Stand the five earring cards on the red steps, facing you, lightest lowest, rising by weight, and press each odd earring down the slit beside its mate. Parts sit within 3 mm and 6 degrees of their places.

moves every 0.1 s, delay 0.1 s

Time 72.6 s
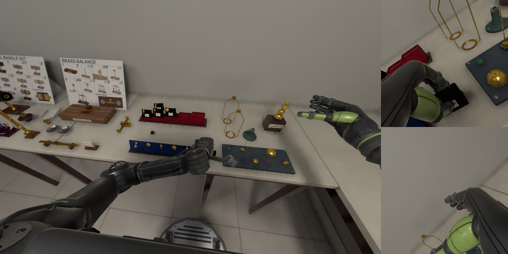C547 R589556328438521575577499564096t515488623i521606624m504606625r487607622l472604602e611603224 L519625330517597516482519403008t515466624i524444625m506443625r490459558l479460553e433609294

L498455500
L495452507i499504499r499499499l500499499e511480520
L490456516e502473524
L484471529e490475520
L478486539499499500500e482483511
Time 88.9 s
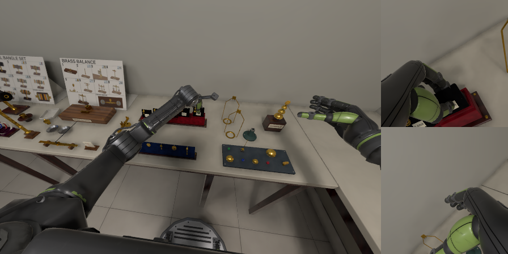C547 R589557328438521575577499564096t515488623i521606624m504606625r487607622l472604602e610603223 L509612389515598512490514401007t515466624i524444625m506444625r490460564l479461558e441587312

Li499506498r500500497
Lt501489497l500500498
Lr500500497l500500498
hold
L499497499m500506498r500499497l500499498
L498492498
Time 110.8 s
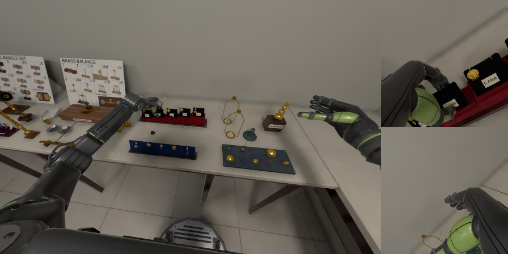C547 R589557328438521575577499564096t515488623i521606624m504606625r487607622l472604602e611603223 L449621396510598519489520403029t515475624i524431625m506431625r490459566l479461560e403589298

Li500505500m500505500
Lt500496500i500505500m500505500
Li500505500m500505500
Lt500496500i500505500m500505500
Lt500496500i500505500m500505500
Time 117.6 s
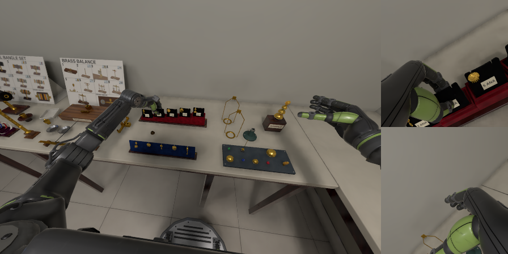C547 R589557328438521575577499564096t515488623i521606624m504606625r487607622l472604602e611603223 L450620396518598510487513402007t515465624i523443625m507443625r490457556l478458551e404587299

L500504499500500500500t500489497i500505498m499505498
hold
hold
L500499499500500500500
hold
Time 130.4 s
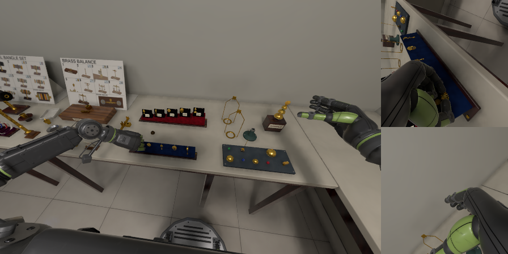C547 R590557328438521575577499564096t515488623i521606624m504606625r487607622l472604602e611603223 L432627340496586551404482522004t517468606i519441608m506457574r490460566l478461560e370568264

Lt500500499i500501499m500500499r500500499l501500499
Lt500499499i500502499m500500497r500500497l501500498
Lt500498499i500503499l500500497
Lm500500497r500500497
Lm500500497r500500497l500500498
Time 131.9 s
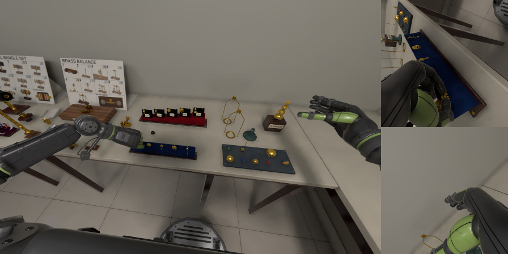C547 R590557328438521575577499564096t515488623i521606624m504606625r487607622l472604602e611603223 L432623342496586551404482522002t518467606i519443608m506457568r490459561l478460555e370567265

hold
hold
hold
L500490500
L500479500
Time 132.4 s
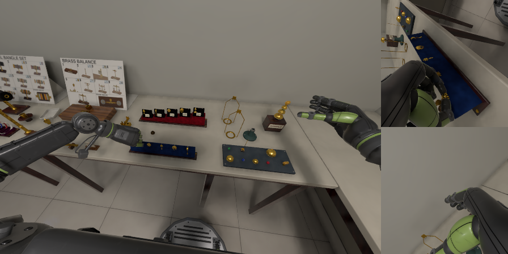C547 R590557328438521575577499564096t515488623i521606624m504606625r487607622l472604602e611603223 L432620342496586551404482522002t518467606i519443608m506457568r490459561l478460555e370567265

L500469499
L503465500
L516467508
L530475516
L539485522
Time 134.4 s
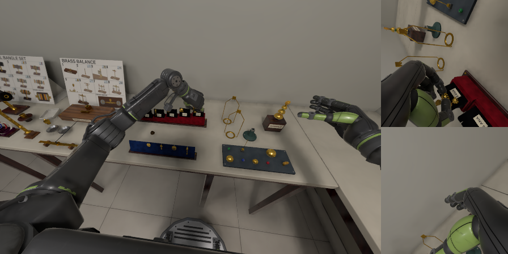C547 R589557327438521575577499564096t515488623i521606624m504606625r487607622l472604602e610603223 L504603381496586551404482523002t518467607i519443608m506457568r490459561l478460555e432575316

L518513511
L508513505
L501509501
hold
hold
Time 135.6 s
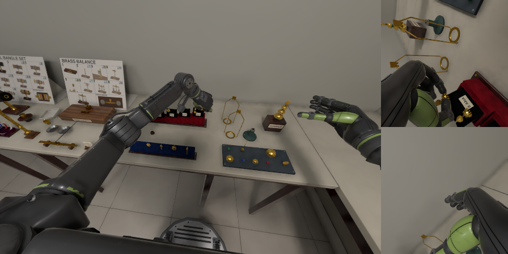C547 R589557327438521575577499564096t515488623i521606624m504606625r487607622l472604602e610603223 L513608387496586551404482523002t518467607i519443608m506457568r490459561l478460555e443574317

hold
L499504500
L499509501500499500500
L499510502
L500506503
L500502502
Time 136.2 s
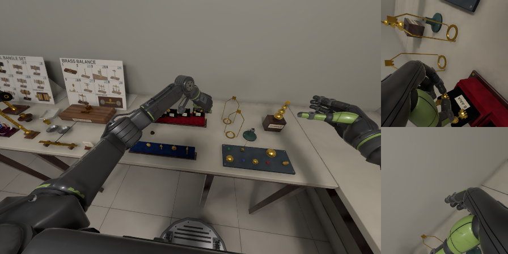C547 R589557327438521575577499564096t515488623i521606624m504606625r487607622l472604602e610603223 L513612388496586551404482522002t518467607i519443608m506457568r490459561l478460555e443575316

hold
hold
hold
L498499500
L498500502
hold
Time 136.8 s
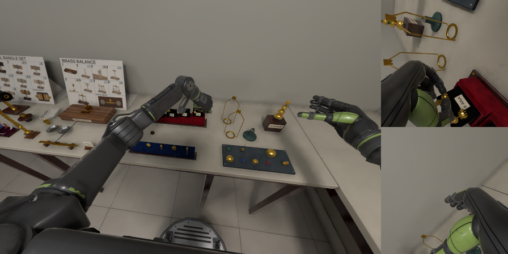C547 R589557327438521575577499564096t515488623i521606624m504606625r487607622l472604602e610603223 L513612388496586551404482522002t518467607i519443608m506457568r490459561l478460555e444575316

hold
hold
hold
hold
hold
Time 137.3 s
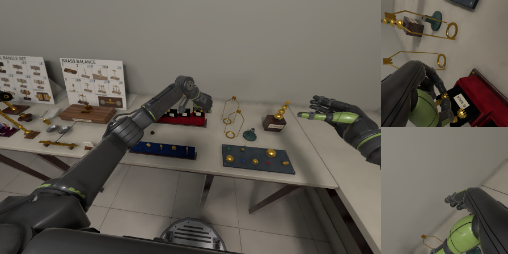C547 R589557327438521575577499564096t515488623i521606624m504606625r487607622l472604602e610603223 L513612389496586551404482522002t518467607i519443608m506457568r490459561l478460555e445575316

hold
L499499498
hold
L499500498
L499501498
L499501498
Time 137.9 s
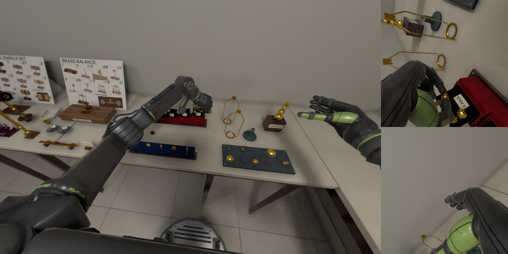C547 R589557327438521575577499564096t515488623i521606624m504606625r487607622l472604602e610603223 L513613389496586551404482522002t518467607i519443608m506457568r490459561l478460555e445575316

L499501499
L499501499
L499501498
hold
L498500498
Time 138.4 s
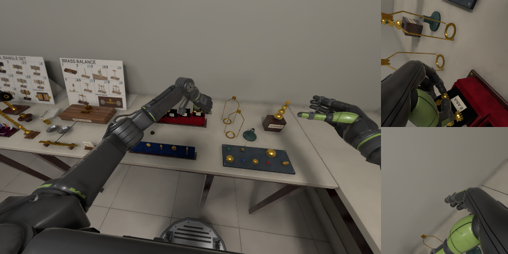C547 R589557327438521575577499564096t515488623i521606624m504606625r487607622l472604602e610603223 L513614388496586551404482522002t518467607i519443608m506457568r490459561l478460555e445576316

L499500498
L499501498
hold
L498500499
L498501499
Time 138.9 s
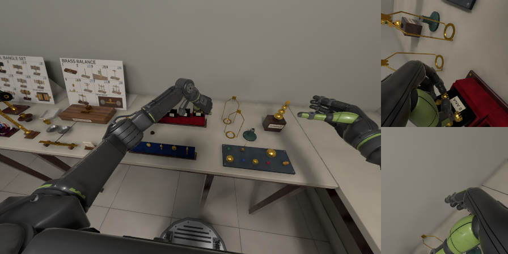C547 R589557327438521575577499564096t515488623i521606624m504606625r487607622l472604602e610603223 L513615388496586551404482522002t518467606i519443608m506457568r490459561l478460555e444577316

L499501498
L499498499
hold
hold
hold
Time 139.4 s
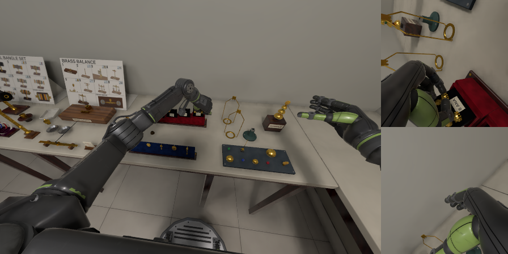C547 R589557327438521575577499564096t515488623i521606624m504606625r487607622l472604602e610603223 L513615388496586551404482522002t517467606i519443608m506457568r490459561l478460555e444577316

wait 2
Li500502499
Lt500499500i500501500
Lt500502500i500498500
Lt500504501i500497500
hold
Lt500501500
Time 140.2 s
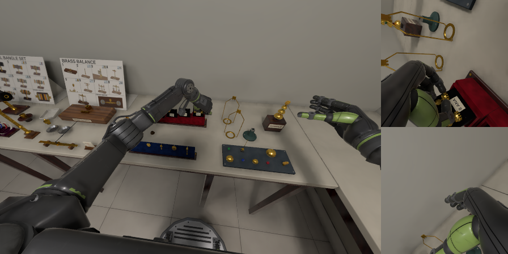C547 R589557327438521575577499564096t515488623i521606624m504606625r487607622l472604602e610603223 L513615388496586551404482522006t517469607i519440608m506457568r490459561l478460555e444577316

Lt500500499
hold
hold
hold
L498495496
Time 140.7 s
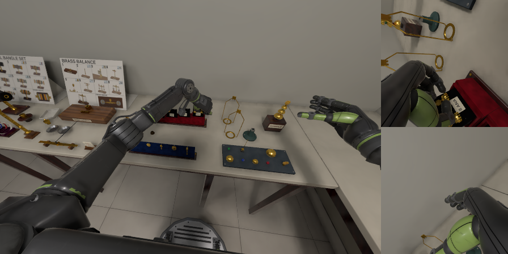C547 R589557327438521575577499564096t515488623i521606624m504606625r487607622l472604602e610603223 L513615388496586551404482522007t517470606i519440608m506457568r490459561l478460555e444577316

L497489493
L498482493t500499500i500498500m500500501r500500501l500500501
L499476495i499498500m500500503r500500502l500501502
L499470497t500499500m500500505r500501503l501501503
L497465497t500499500r500500502
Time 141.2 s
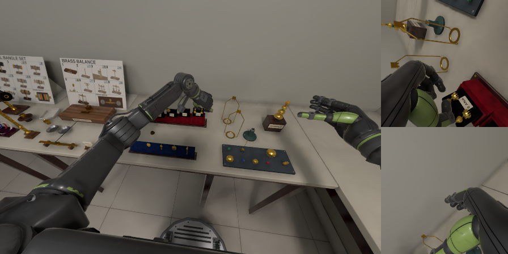C547 R589557327438521575577499564096t515488623i521606624m504606625r487607622l472604602e610603223 L513606386496586551404482522007t517469606i518438608m506457570r490459563l478460557e442575317

L490460496r500500502l500500502
L480459495499498499500m500500501r500500502
L474468494499492495500m500500501
L470480493498486492500
L465489492497484491500
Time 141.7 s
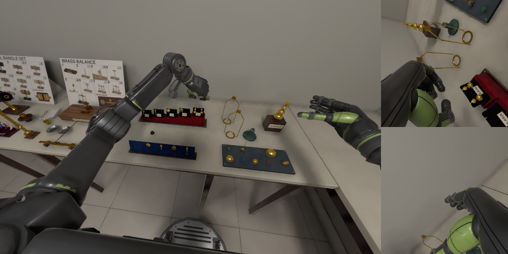C547 R589557327438521575577499564096t515488623i521606624m504606625r487607622l472604602e610603223 L505588384496586550402487515006t518468606i518437608m506457574r490460566l478460559e435569318

L461489491498484491500
L458490490498484491500
L457491490497484490500
L456491490497483490500
L456491490498484491500e464505481
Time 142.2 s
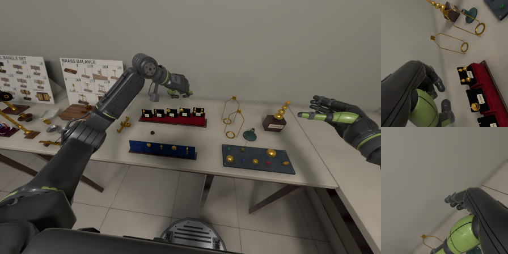C547 R589557327438521575577499564096t515488623i521606624m504606625r487607622l472604602e610603223 L484583379497589545401505485006t518468606i518437608m506457574r490460566l478460559e416575311

L455491490498484491500e464503479
L456491490497484490500e465502477
L456491490497484490500e468502476
L456490490498484491500
L456490490498483491500
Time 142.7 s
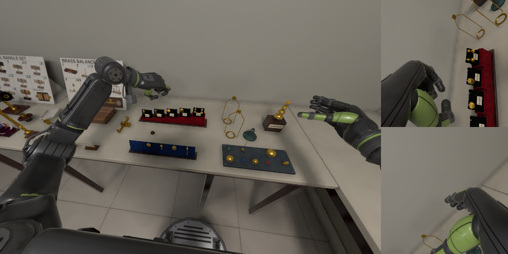C547 R589557328438521575577499564096t515488623i521606624m504606625r487607622l472604602e611603223 L460579374500591541412520456006t518468606i518437608m506457574r490460566l478460559e397577300

L457491490497483491500
L456491490497484491500
L456491490498484491500
L456491490498484491500
L456491490497484490500
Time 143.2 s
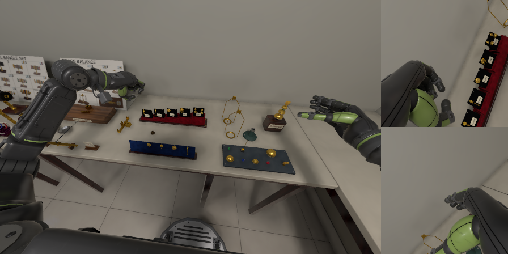C547 R589557328438521575577499564096t515488623i521606624m504606625r487607622l472604602e611603223 L435573368504592538437532429006t518468606i518437608m506457574r490460566l478460559e379575281

L458490490497484490500
L457491490498483491500
L458492490498484492500
L461492490498486492500
L471493492498489494500
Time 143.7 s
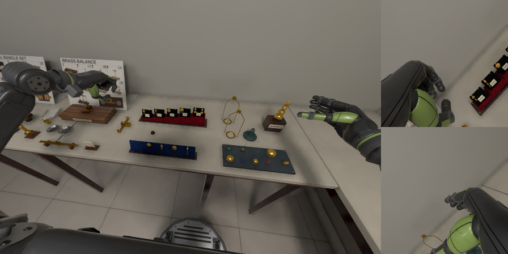C547 R590557328438521575577499564096t515488623i521606624m504606625r487607622l472604602e611603223 L415569364509593537463537415006t518468606i518437608m506457574r490460566l478460559e371568267

L481495495498492496500
L491497498499496498500
hold
hold
hold
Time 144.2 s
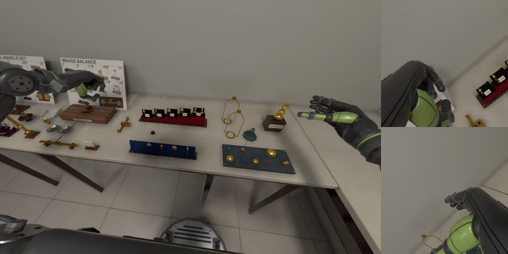C547 R590557328438521575577499564096t515488623i521606624m504606625r487607622l472604602e611603223 L408568362511593536474538411006t518468606i518437608m506457574r490460566l478460559e368562260

hold
hold
L501499499
L502499499
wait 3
B501502500
B503509500
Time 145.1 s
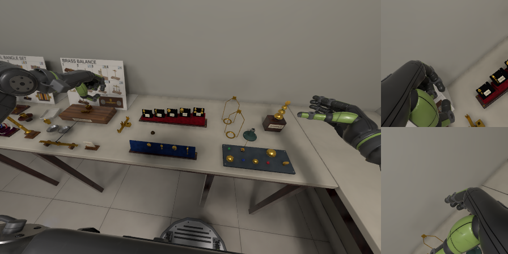C547 R590557328438521575577499564096t515488623i521606624m504606625r487607622l472604602e611603223 L408568362511593536474538411006t518468606i518437608m506457574r490460566l478460559e368562260

B507520500
B511531500
L494503502 B514540500
B517547500
B519553499
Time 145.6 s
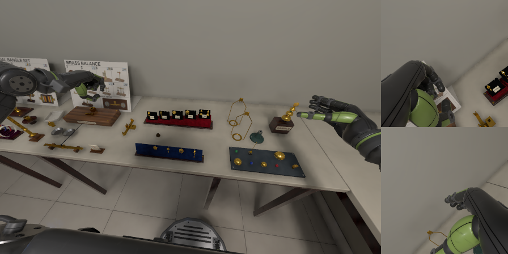C546 R589557328438521575577499564096t515488623i521606624m504606625r487607622l472604602e610603224 L407568363510593536474538411006t518468606i518437608m506457574r490460566l478460559e366562261

B520558499
B521561500
B522561500
B522560500
B520557500
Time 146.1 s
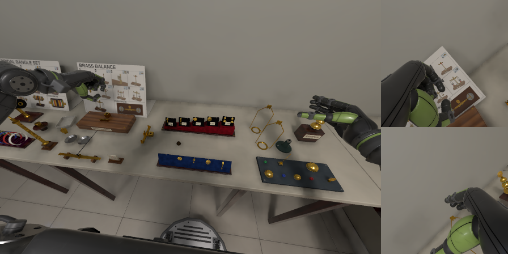C547 R590557328438521575577499564096t515488623i521606624m504606625r487607622l472604602e611603224 L408568362511593536474538411006t518468606i518437608m506457574r490460566l478460559e368562260

B519553500
B517547499
B514539499
B510530500
B506519500
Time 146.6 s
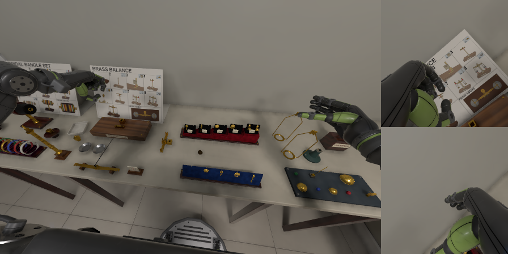C547 R590556328438521575577498564096t515488623i521606624m504606625r487607622l472604602e612603222 L409568362511593536474537411006t518468606i518437608m506457574r490460566l478460559e369562260

B503509500
hold
hold
hold
hold
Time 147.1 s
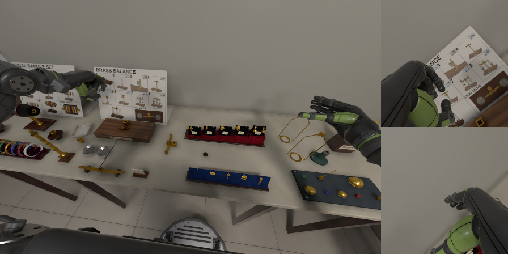C547 R590557328438521576577499564096t515488623i521606624m504606625r487607622l472604602e611603223 L409568362511593536473538411006t518468606i518437608m506457574r490460566l478460559e367562260

hold
hold
hold
hold
hold
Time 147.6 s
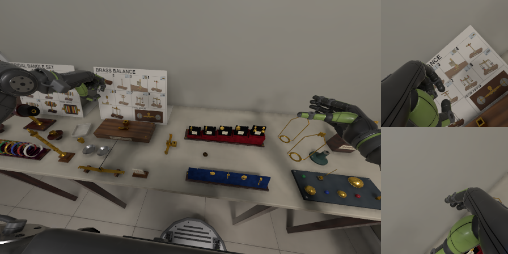C547 R590557328438521575577499564096t515488623i521606624m504606625r487607622l472604602e611603223 L408568362511593536474538411006t518468606i518437608m506457574r490460566l478460559e368562260

Ri499500500m500496500
Ri497500500m500476497r500484501l500495502
Ri496500500m501450480r500456492l502471507
Ri495500500m502446456r502439465l506443491
Rm502467457r503454448l507443463
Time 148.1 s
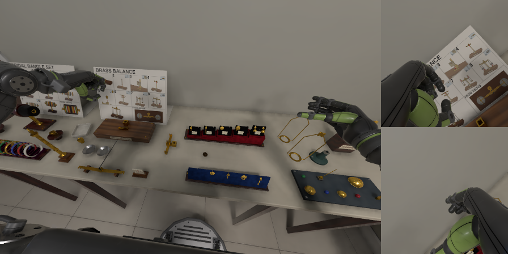C547 R590557328438521575577499564089t515488623i518605624m504577620r487585622l472594607e611603223 L408568362511593536474538411006t518468606i518437608m506457574r490460566l478460559e368562260

Rm501489475l504469455
Rl501493469
Rm500499495l500500490
Rr500501496l501500495
Rr500501496
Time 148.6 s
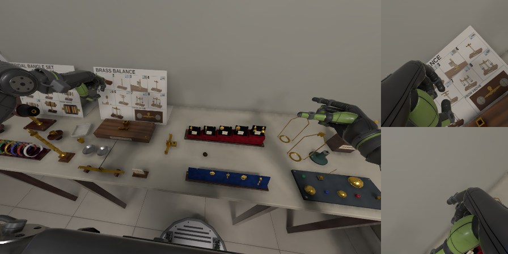C547 R590557328438521575577499564072t515488623i515605624m506544577r490539570l479538562e611603223 L408568362511593536474538411006t518468606i518437608m506457574r490460566l478460559e368562260

Rl500500498
Rl500501500
hold
R500500499t500507502i500488502
R497502497497497498500t500512501i500483498
R494504495494494496500t500511501i500485496
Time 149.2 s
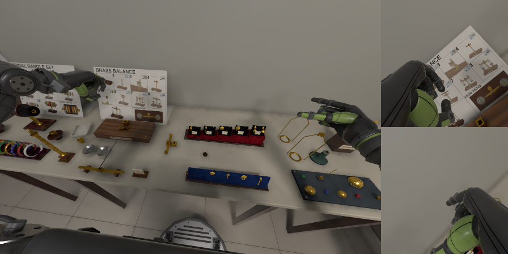C547 R589557328437521575577499564064t515491624i515598625m506544574r490540566l479539560e611603223 L408568362511593536474538411006t518468606i518437608m506457574r490460566l478460559e368562260

R491506493492492494500t500510498i500487485
R488509491490490493500t500509493i501488485
R486511491488489492500t500512487i502490489
R486510491488488492500t501511484i502490496
R485510491488488492500t501512489i501489500
